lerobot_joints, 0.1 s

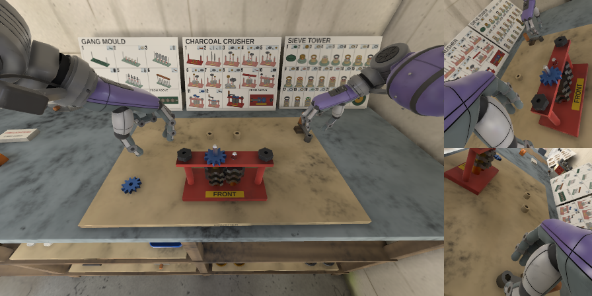R joints 120 44 -89 43 126 -84 -83, 611 -317 81, 0 -1 -100, 17 99 -1, 34, tips 15 23 124, 24 71 125, 6 72 125, -10 40 66. L joints 148 68 -100 132 93 -60 24, 425 141 185, 0 -1 -100, -73 69 -1, 50, tips 15 -14 124, 24 -79 125, 6 -80 125, -10 -40 66. Torso joints 365. Base. Head 0 45. Camera 187 0 406, 71 0 -71, 0 -100 0
{"right_j1.pos": 119.5, "right_j2.pos": 44.1, "right_j3.pos": -89.1, "right_j4.pos": 43.4, "right_j5.pos": 125.7, "right_j6.pos": -84.2, "right_j7.pos": -83.2, "right_grip.pos": 35, "right_thumb_x.pos": 15.2, "right_thumb_y.pos": 22.8, "right_thumb_z.pos": 123.9, "right_index_x.pos": 23.6, "right_index_y.pos": 71.1, "right_index_z.pos": 125.2, "right_middle_x.pos": 6.3, "right_middle_y.pos": 71.7, "right_middle_z.pos": 125.2, "right_ring_x.pos": -10.0, "right_ring_y.pos": 40.1, "right_ring_z.pos": 66.3, "left_j1.pos": 147.7, "left_j2.pos": 67.7, "left_j3.pos": -99.7, "left_j4.pos": 131.9, "left_j5.pos": 93.4, "left_j6.pos": -59.7, "left_j7.pos": 24.1, "left_grip.pos": 52, "left_thumb_x.pos": 14.5, "left_thumb_y.pos": -14.4, "left_thumb_z.pos": 124.1, "left_index_x.pos": 23.8, "left_index_y.pos": -79.3, "left_index_z.pos": 125.1, "left_middle_x.pos": 6.3, "left_middle_y.pos": -79.6, "left_middle_z.pos": 124.9, "left_ring_x.pos": -9.9, "left_ring_y.pos": -40.3, "left_ring_z.pos": 65.5, "t1.pos": 364.8, "forward.pos": 0.0, "left.pos": 0.0, "turn_left.pos": 0.0, "pan.pos": 0.0, "tilt.pos": 45.1}

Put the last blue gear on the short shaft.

{"right_j1.pos": 119.5, "right_j2.pos": 44.1, "right_j3.pos": -89.1, "right_j4.pos": 43.3, "right_j5.pos": 125.7, "right_j6.pos": -84.2, "right_j7.pos": -83.3, "right_grip.pos": 35, "right_thumb_x.pos": 15.4, "right_thumb_y.pos": 22.7, "right_thumb_z.pos": 123.9, "right_index_x.pos": 23.6, "right_index_y.pos": 71.6, "right_index_z.pos": 125.2, "right_middle_x.pos": 6.2, "right_middle_y.pos": 71.3, "right_middle_z.pos": 125.1, "right_ring_x.pos": -10.0, "right_ring_y.pos": 40.1, "right_ring_z.pos": 66.4, "left_j1.pos": 144.2, "left_j2.pos": 76.1, "left_j3.pos": -99.1, "left_j4.pos": 128.2, "left_j5.pos": 101.5, "left_j6.pos": -60.1, "left_j7.pos": 1.8, "left_grip.pos": 52, "left_thumb_x.pos": 14.6, "left_thumb_y.pos": -14.9, "left_thumb_z.pos": 124.1, "left_index_x.pos": 23.8, "left_index_y.pos": -79.5, "left_index_z.pos": 125.1, "left_middle_x.pos": 6.2, "left_middle_y.pos": -79.7, "left_middle_z.pos": 124.9, "left_ring_x.pos": -9.9, "left_ring_y.pos": -40.2, "left_ring_z.pos": 65.6, "t1.pos": 365.0, "forward.pos": 0.0, "left.pos": -0.1, "turn_left.pos": 0.0, "pan.pos": -0.1, "tilt.pos": 45.1}
